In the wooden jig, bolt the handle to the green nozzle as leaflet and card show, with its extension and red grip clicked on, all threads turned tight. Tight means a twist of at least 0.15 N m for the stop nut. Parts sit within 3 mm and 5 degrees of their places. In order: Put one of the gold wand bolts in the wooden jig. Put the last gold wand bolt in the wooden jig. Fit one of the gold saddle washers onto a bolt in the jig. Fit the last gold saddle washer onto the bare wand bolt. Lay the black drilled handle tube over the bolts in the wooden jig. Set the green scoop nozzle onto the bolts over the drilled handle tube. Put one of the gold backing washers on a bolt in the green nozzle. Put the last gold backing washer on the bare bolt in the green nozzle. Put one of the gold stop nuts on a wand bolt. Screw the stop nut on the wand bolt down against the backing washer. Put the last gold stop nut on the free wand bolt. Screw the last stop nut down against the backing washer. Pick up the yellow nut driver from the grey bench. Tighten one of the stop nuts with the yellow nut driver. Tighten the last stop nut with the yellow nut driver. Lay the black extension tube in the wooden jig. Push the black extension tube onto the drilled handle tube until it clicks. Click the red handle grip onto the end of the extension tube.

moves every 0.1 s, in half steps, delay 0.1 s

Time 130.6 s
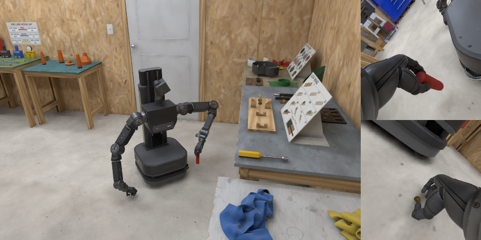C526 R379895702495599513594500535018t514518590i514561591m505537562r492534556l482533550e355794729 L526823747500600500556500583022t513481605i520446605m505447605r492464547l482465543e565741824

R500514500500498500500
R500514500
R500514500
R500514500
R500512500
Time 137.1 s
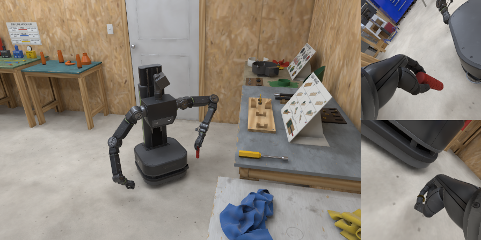C526 R379877702494599513593500536000t515532590i516543591m506537556r492535550l482534545e352777730 L526807747500600500556500583022t512481605i520446605m505446605r492464547l482465543e565725824

R499448502e500448500 L499448502e500448500
R500448500e500448500 L499448502e500448500
R500448500e500450500 L499448502e500450500
R500452500e502452499 L500450500e500452500
R500450500e500450500 L500450500e500450500
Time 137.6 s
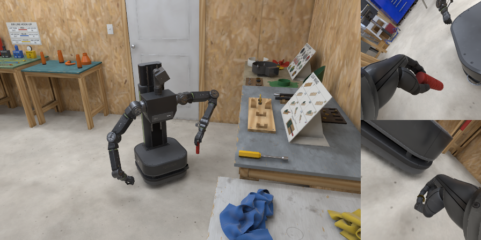C526 R379865702495599513593500536000t515532590i516543591m506537556r492535550l482534545e351765730 L526796747500600500556500583022t512481605i520446605m505446605r492464547l482465543e565714824

R500450500e500450500 L500450500e500450500
R500450500e500450500 L500450500e500450500
R500450500e502450501 L500450500e500452500
R500448500e500448500 L500446500e500448500
R500448500e500448500 L499446502e500448500
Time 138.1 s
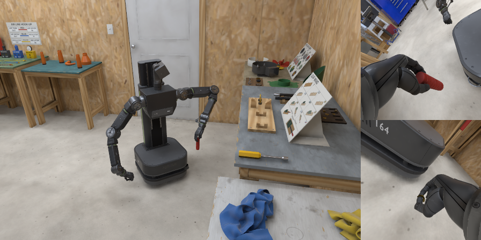C526 R379855702495599513593500536000t515532590i516543591m506537556r492535550l482534545e351755730 L526785747500600500556500583022t512481605i520446605m505446605r492464547l482465543e565704824

R499448502e500448500 L499446502e500448500
R499448502t500502500i501497498m500500501e502448501 L498450501e500450500
R500446500e500446500 L498446499e500446500
R500446500e500446500 L500446500e500446500
R500448500e500448500 L500446500e500446500
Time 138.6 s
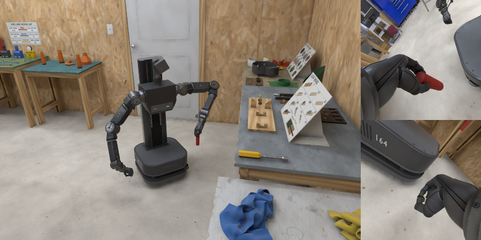C526 R379843702495599513593500536000t515532590i517542591m506537557r492535550l482534545e351744730 L526774747500600500556500583022t512481605i520446605m505446605r492464547l482465543e565693824

R498448499e500450500 L499448502e500448500
R500450500e500450500 L500450500e500450500
R500450500e500450500 L499450502e500450500
R499450502e502450501 L499450502e500452500
R500448500e500448500 L499446502e500448500
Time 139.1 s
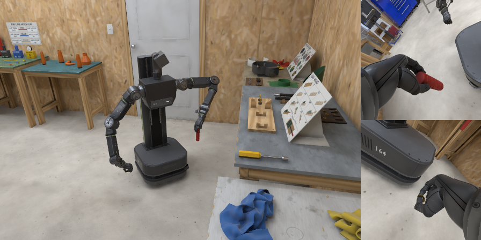C526 R379833702495599513593500536000t515532590i517542591m506537557r492535550l482534545e351733730 L526763747500600500556500583022t512481605i520446605m505446605r492464547l482465543e565681824

R500448500e500448500 L499448502e500450500
R500448500e498448499 L500446500e500448500
R500450500e500450500 L500450500e500452500
R499450502e499450502 L500448500e500450500
R499452502e502452501 L499452502e500452500
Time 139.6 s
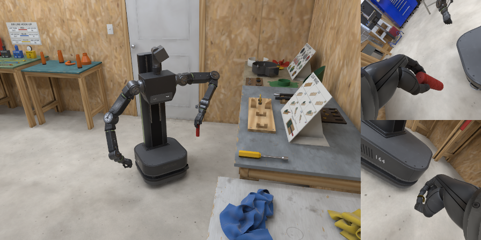C526 R379822702495599513593500536000t515532590i517542591m506537557r492535550l482534545e351722730 L526752747500600500556500583022t512481605i520446605m505446605r492464547l482465543e565670824

R499452502e502452501 L499452502e500452500
R500450500e500450500 L499450502e500450500
R500450500e500450500 L498448499e500450500
R498448499e500450500 L498448499e500450500
R498448499e500448500 L500448500e500450500
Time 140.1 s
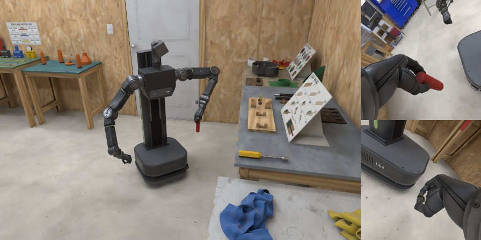C526 R379811702495599513593500536000t515532590i517542591m506537557r492535550l482534545e351711730 L526741747500600500556500583022t512481605i520446605m505446605r492464547l482465543e565660824

R500448500e500448500 L499448502e500448500
R499448502e500448500 L499448502e500448500
R499450502e502450501 L499448502e500450500
R499452502e504452499 L500452500t503481495m500509496e500452500
R500458500e511456497 L499458502e501458498
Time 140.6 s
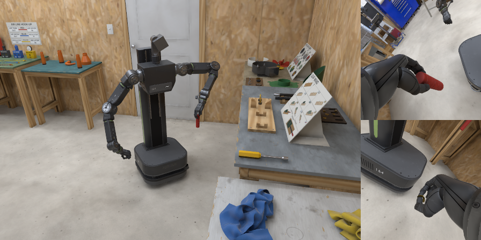C526 R379800702495599513593500536000t515532590i517542591m506537557r492535550l482534545e351700730 L526730747500600500556500583022t512481605i520446605m505446605r492464547l482465543e565649824

R500466500e511462497 L500466500e501466498
R500474500e507472498 L498474501
R502482501e502482501 L498482501
R500490500
L500494500
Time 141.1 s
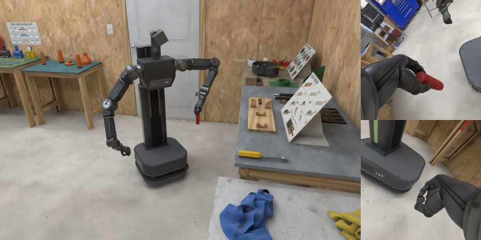C526 R379793702495599513593500536000t515532590i517542591m506537557r492535550l482534545e353693729 L526724747500600500556500583022t514481605i520446605m505447605r492464547l482465543e565642824

hold
hold
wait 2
R500494500 L499494502
R500488500e500488500 L499486502e500488500
R500478500e500478500 L499476502e500478500
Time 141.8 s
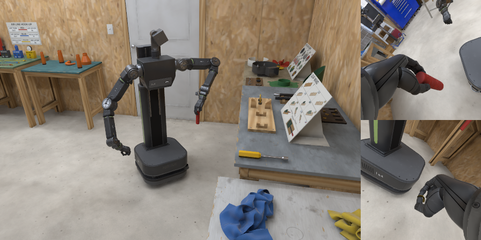C526 R379792702494599513593500536000t515532590i517542591m506537557r492535550l482534545e353692730 L526723747500600500555500583022t514481605i520446605m505447605r492464547l482465543e565641824

R499468502e502468499 L499468502t501481495e500468500
R499460502e502460501 L499460502e500460500
R499450502e498452499 L500450500e500452500
R500442500e493444502 L498442501e500444500
R500438500e489440503 L498436501e500440500
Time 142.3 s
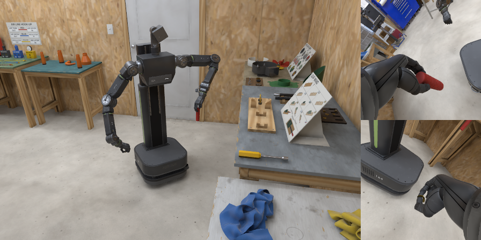C526 R379785702494599513593500536000t515532590i517542591m506537557r492535550l482534545e353685730 L526715747500600500555500583022t513481605i520446605m505447605r492464547l482465543e565634824

R500440500e491442502 L499438502e500440500
R499444502e496446501 L499444502e500446500
R499448502e499448502 L500448500e500448500
R498448501e500448500 L500448500e500450500
R498448501e500448500 L500448500e500448500
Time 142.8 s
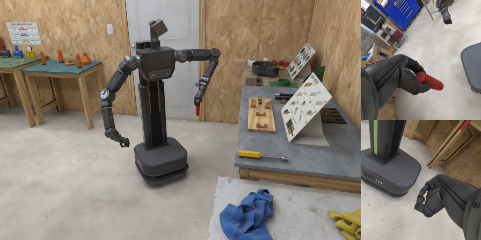C526 R379772702495599513593500536000t515532590i517542591m506537557r492535550l482534545e351673730 L526702747500600500556500583022t513481605i520446605m505447605r492464547l482465543e565622824

R498448499t501503498i500498499e500448500 L499448502e500448500
R500450500e502450501 L499450502e500450500
R500448500e500450500 L499448502e500448500
R499448502e500448500 L499448502e500450500
R499446502e498446501 L499446502e500446500
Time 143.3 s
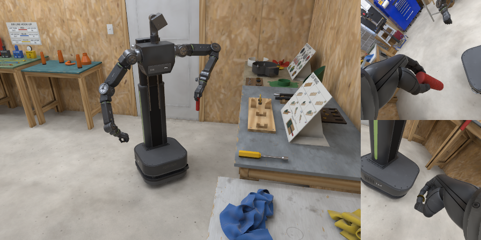C526 R379761702495599513593500536000t515532590i516543591m506537557r492535550l482534545e351662730 L526691747500600500556500583022t513481605i520446605m505447605r492464547l482465543e565611824

R499448502e500448500 L498446501e500448500
R500448500e500448500 L500448500e500448500
R500450500e502450501 L499450502e500450500
R500450500e502450501 L500450500e500450500
R499450502e502450501 L499450502e500450500
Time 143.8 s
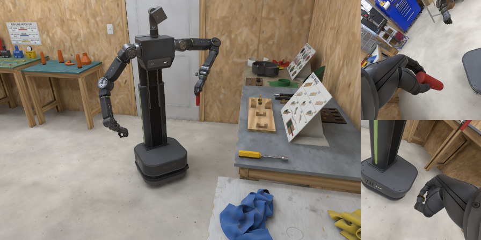C526 R379750702495599513593500536000t515532590i516543591m506537557r492535550l482534545e351651730 L526680747500600500556500583022t513481605i520446605m505447605r492464547l482465543e565600824

R499448502e500448500 L499446502e500448500
R499448502e500448500 L498448501e500448500
R499446502e498446499 L498446501e500448500
R500448500e500448500 L500448500e500450500
R500448500e500448500 L499448502t500481495i498510497e500448500
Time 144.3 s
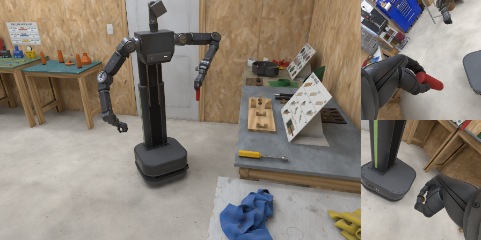C526 R379739702495599513593500536000t515532590i516543591m506537557r492535550l482534545e351640730 L526669747500600500556500583022t513481605i520446605m505447605r492464547l482465543e565589824

R500448500e500448500 L499446502e500448500
R498448501e500448500 L499446502e500448500
R498448501e500448500 L499448502e500448500
R498448501e500448500 L499448502e500448500
R500448500e500448500 L499448502e500448500
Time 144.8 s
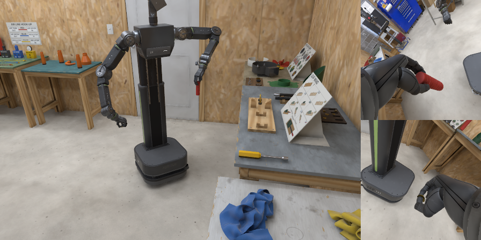C526 R379728702495599513593500536000t515532590i516543591m506537557r492535550l482534545e351629730 L526658747500600500556500583022t512481605i520446605m505446605r492464547l482465543e565578824

R500450500e502450501 L499448502e500450500
R499450502e502450501 L498450501e500452500
R499448502e500448500 L498448501e500450500
R499448502e502448501 L500448500e500450500
R499454502e507452498 L499454502e500454500
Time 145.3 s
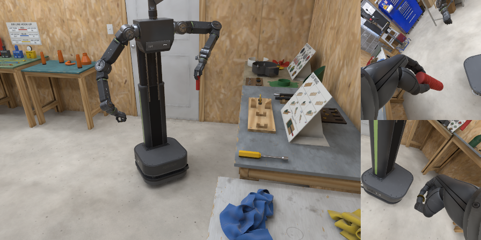C526 R379717702495599513593500536000t515532590i516543591m506537557r492535550l482534545e352618730 L526647747500600500556500583022t512481605i520446605m505446605r492464547l482465543e565567824

R500464500e513460498 L499462502e501462498
R500472500e509470498 L498472501e501472498
R500482500e504482499 L498482501
Rt500502500 L499490502t502481495
hold
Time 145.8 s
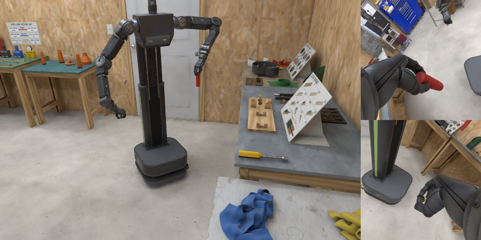C526 R379711702495599513593500536000t515532590i516543591m506537557r492535550l482534545e353610729 L526641747500600500556500583022t512481605i520446605m505446605r492464547l482465543e565560824

hold
hold
R510478495
R525458486
R540434476
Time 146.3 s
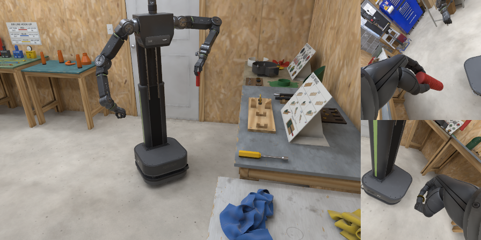C526 R380709701494599513593500536000t515532590i516543591m506537557r492535550l482534545e353610729 L526641747500600500555500583023t512481605i520446605m505446605r492464547l482465543e565559824

R550418471i500497498
R558408467t501503498m500500499
R562402466t501504498i501496498r499501499
R565398465i501496497m500500498l500500499
R563398462t501505497i501495497m500500498r500501498
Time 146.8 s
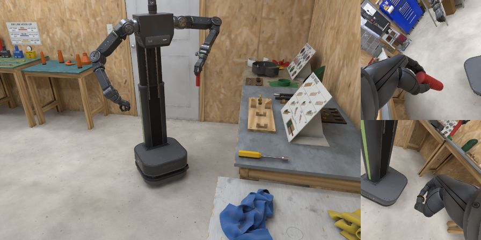C526 R392691694494599513593501536000t516532590i516543591m506537556r492535550l482534545e345601726 L526641747500600500556500583023t512481605i520446605m505446605r492464547l482465543e565559824

R563398462m500500498l500500498
R563398462m500501498r500501498
R565398463l500501499
R563398462 Lt503481495
R563398462501500498500e514492467
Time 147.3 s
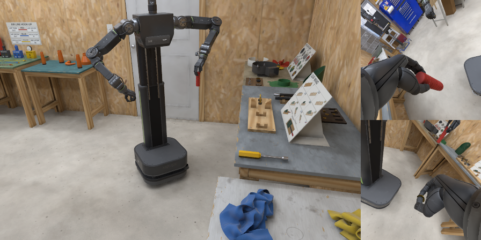C526 R406669686494599513593501536000t515532590i516542591m506538553r492536548l482535543e343595719 L526641747500600500556500583023t512481605i520446605m505446605r492464547l482465543e565559824

R563398464e516488461
R560404465e517478451
R553414470e514468446
R535442481e509474461
R515468492
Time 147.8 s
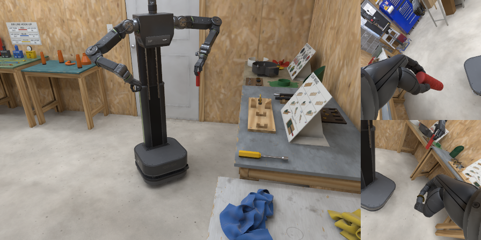C526 R418649678494599513593501536000t516532590i516542591m506538553r491536548l482535543e346590710 L526641747500600500556500583023t513481605i520446605m505446605r492464547l482465543e565559824

Rt501505498m500500499r500500499 L498498501
R499496502t501503499i501497499m500499500r500499500
Rt500502499i500498499m500499502r500499501l500499501
Rr500499502
Rm500500503l501499502 B501500502
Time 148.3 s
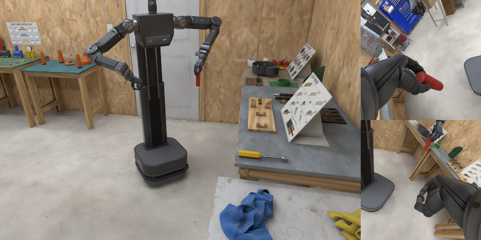C526 R420647677495599513593500536000t516532590i516543592m506537554r492535548l482534544e346589707 L526640747500600500556500583023t513481605i520446605m505446605r492464547l482465543e565559824

Rr500500502 B504502508
B509504517
B515505527
B520507536
B524509544
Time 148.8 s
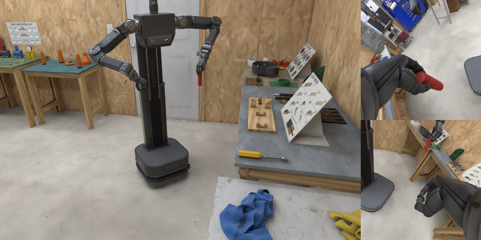C526 R430646673494599513591500542000t515532590i516543592m506537556r492535550l482534545e353589700 L531640749500600500550500586023t513481605i520446605m505446605r492464547l482465543e566559827

Lt501481495 B527511551
B531513558
B534515564
B537516570
B540517575
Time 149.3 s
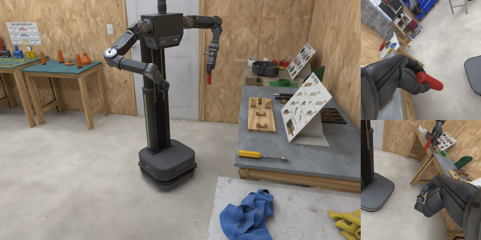C526 R468647663492599512580500560000t515532590i516543592m506537556r492535550l482534545e385589674 L551640758500600500531500595023t513481605i520446605m505446605r492464547l482465543e568559841

B542518578
B542519580
B543519582
B543519583
B543519582
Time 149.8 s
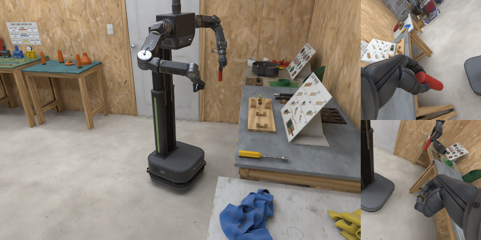C526 R524647662488599509559500581000t515532590i516543592m506537556r492535550l482534545e440589649 L575640778500600500501500600023t513481605i520446605m505446605r492464547l482465543e567559862

B542518580
B541517577
B539517573
B536516568
B533514562
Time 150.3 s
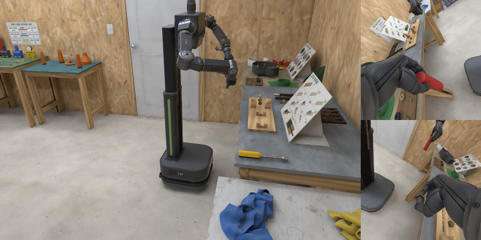C526 R576647678486599505533500594000t515532590i516543592m506537556r492535550l482534545e500589641 L592641804500600500473500596023t513481605i520446605m505446605r492464547l482465543e559559882

Lt500481495m500508497 B530512556
B526510549
B522509541
B517507532
B513505523
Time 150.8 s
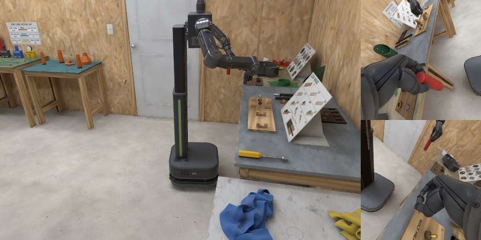C526 R606647696486599502515500599000t515532590i516543592m506537556r492535550l482534545e541588646 L598641822500600500455500589023t512481605i520446605m506446605r492464547l482465543e551559894

B508503514
hold
hold
B500500500
E494500
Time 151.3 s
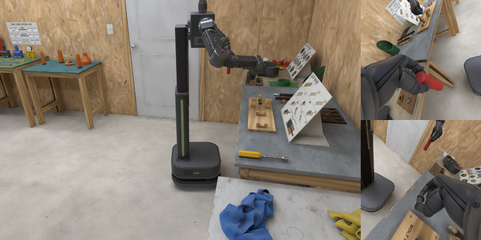C526 R611646700486599502511500599000t515532590i516543592m506537556r492535550l482534545e550588649 L599640826500600500452500588023t512481605i520446605m506446605r492464547l482465543e549559896

E476499
Lt503481495m499509496 E449497
E419495
E390493
E366492
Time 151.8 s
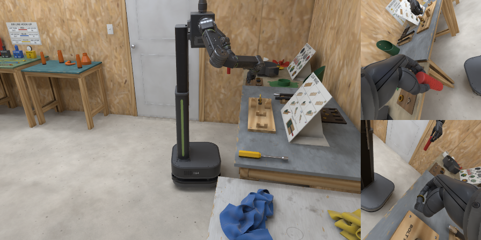C526 R611647700486599502511500599000t515532590i516543592m506537556r492535550l482534545e551589649 L599641826500600500452500588022t513481605i519446605m505446605r492464547l482465543e549559896

E348491
E337491
E332490
E335491
E345491
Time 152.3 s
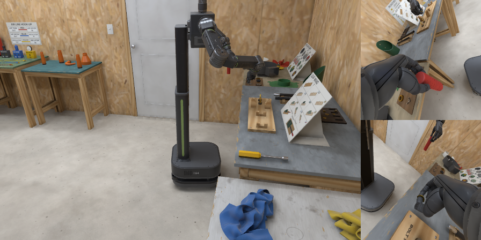C526 R611647700486599502511500599000t515532590i516543592m506537556r492535550l482534545e550589649 L599641826500600500452500588022t513481605i519446605m505446605r492464547l482465543e549559896

E363492
E386493
E414495
E446497
hold
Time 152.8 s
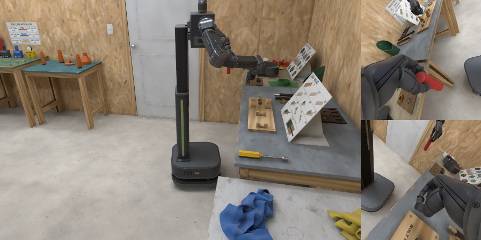C526 R611647700486599502511500599000t515532590i516543592m506537556r492535550l482534545e550589649 L599640826500600500452500588022t513481605i519446605m505446605r492464547l482465543e549559896

hold
hold
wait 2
Ri501497498 Lt501481495
hold
R510508509495502498500
